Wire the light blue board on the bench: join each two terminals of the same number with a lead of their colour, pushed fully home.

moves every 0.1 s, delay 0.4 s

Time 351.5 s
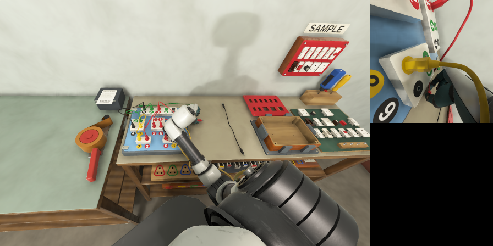C550 R522640372557580517472500596001t515535624i516559625m507544574r490540566l479539559e541631280 E462546

Rt501504498i501496498m500500498r500500498l500500498
Rt501506498i501494498m500500497r500500497
Rm500500497r500500497l500500497
R500497499t500506499m500500497r500500497
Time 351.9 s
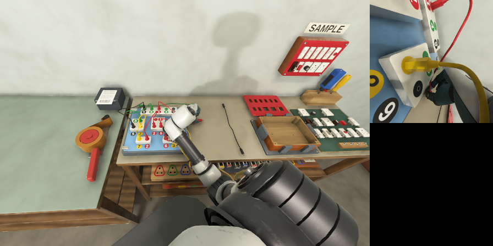C550 R522640372557580517472500596000t515538625i516556626m507544574r490540566l479539559e541631280 E462546

R500494499
R500491499
R499487499
R499484499m500500499r500501499l500501499
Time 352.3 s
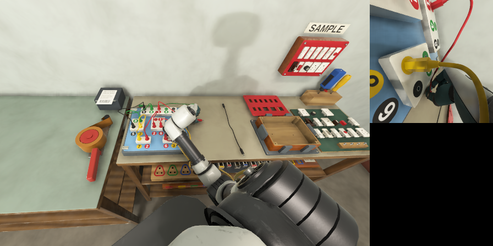C550 R522640372557580517472500596000t515539624i516555626m507544572r490540563l479539557e541631280 E462546

R500488499
hold
hold
hold
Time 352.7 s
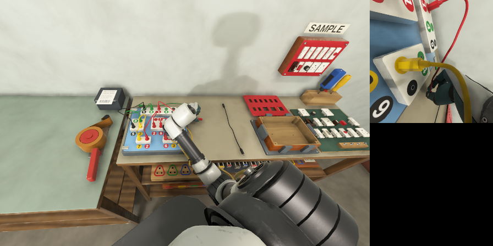C550 R522637372557580517472500596000t515539625i516555626m507544570r490540561l479539556e540630282 E462546

R499489499
R499482499
R499485499
R500494498
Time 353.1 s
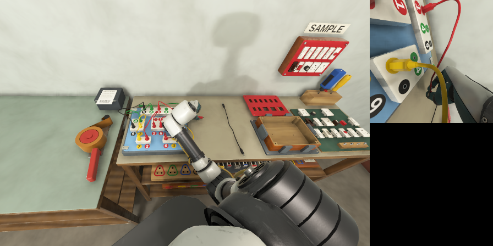C550 R522634372557580517472500596000t515539625i516555626m507544569r490541560l478540555e540630283 E462546

hold
hold
hold
R500512500
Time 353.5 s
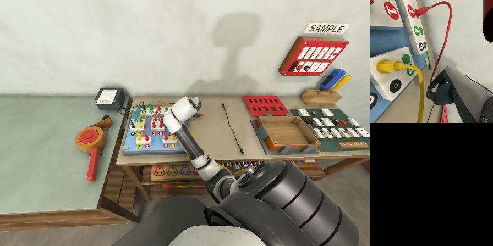C550 R522630373557580517472500596000t515539625i516555626m507544569r490541560l478540555e539629285 E462546

R500525500
R500524499
R499512499
R499504499t501502499i500497499m500500501r500500501l501499501
Rt501497500i500502500m500499503r500500502l500500502
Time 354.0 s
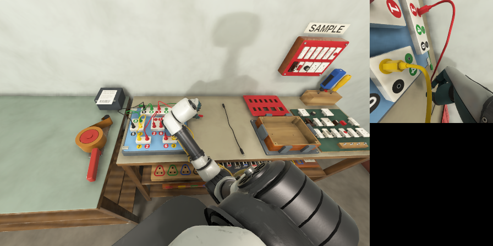C550 R522633373557580517472500596000t515539625i516555626m507544569r490541560l478540555e540630284 E462546

Rt500494500i499506500m500499505l500500502
Rt500494500r500500502l500500502
Rr500500502l500500502
hold
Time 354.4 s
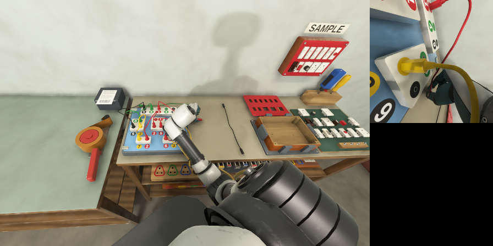C550 R522639373557580517472500596000t515539625i516555626m507544569r490541561l479540555e540631281 E462546

Rr500500502l500500501
R500496499
R500490499
R501484499r500499501l501499501
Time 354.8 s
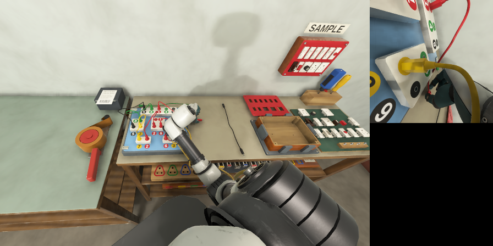C550 R522639373557580517472500596003t515533624i515560626m507543574r490541563l478540558e541631281 E462546

R504481500
R507482501
R505488501
hold
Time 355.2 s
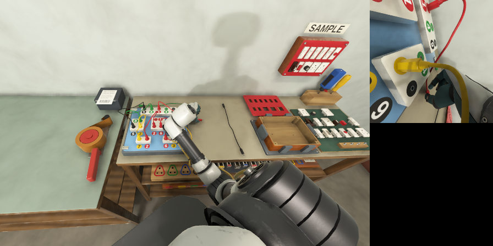C550 R522637373557580517472500596004t515533624i515561626m507543574r490541565l478540559e540630281 E462546

hold
hold
hold
hold
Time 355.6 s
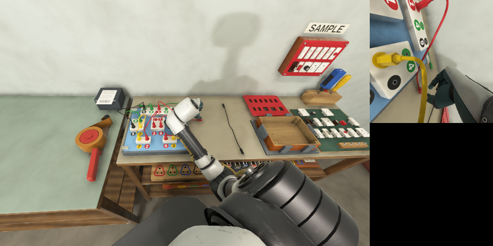C550 R524632373557580517472500596004t515533624i515561626m507543574r490540566l479539560e543629285 E462546

hold
R499508500500501502500
R497517500499502503500
R497518500
R496511499
R497506498
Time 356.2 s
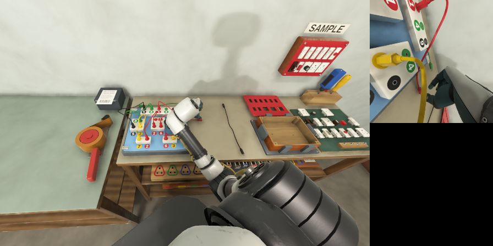C550 R524632373557580517472500596004t515533624i515561626m507543574r490540566l479539560e543629285 E462546

R498503498
hold
hold
Rt500505500i501494500
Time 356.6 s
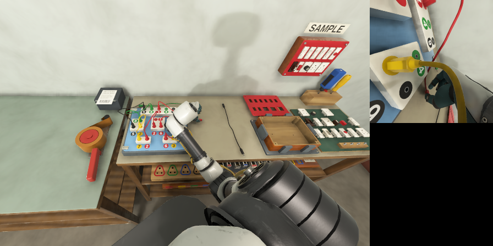C550 R523638374555582515474500597004t515533624i515561626m507543574r490540566l479539560e542630283 E462546

hold
Rt500505500i501493500
Rt500505500i501494499
Rt500503499
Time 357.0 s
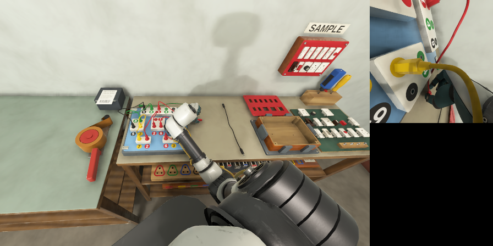C550 R522640374555582515474500597004t515533624i515561626m507543574r490540566l479539560e542630282 E462546

Rt501505498i501495498m500500498r500500498l500500498
Rt501507498i501492498m500500497r500500497
Rm500500497l500500497
R500497499m500500497r500500497
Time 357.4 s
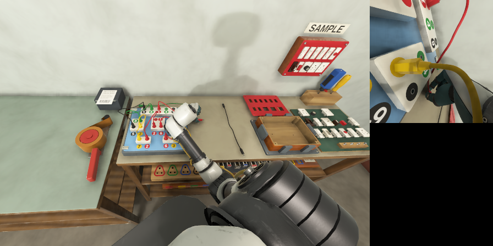C550 R523640374555582515474500597000t515537625i516555626m507543574r490540566l479539560e542630282 E462546

R500495499
R500492499m500501498r499501498l500501499
R499487499
R499483499
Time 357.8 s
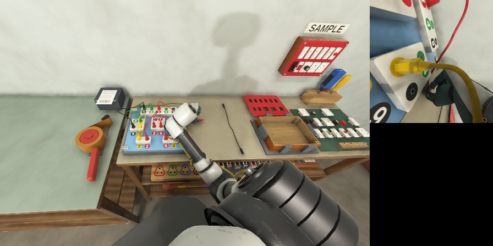C550 R523640374555582515474500597000t515537625i516554626m507543571r491540563l479539557e542630282 E462546

R500487499
R500494499
Rt501508498i501493498m500500499r500501499l500500499
hold
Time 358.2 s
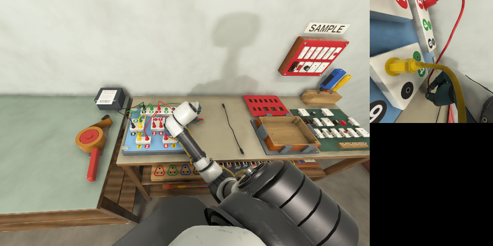C550 R523637374555582515474500597000t515536625i517553626m507544569r490541561l478540556e542630283 E462546

R499497498t501509497i501492497
R497488498499498502500t501510497i501491497m500500499r500500499l501500499
R494478498497495505500l501501499
R492469498494491508500m500500498r500500499
R491464498490488511500r500501499l500501499
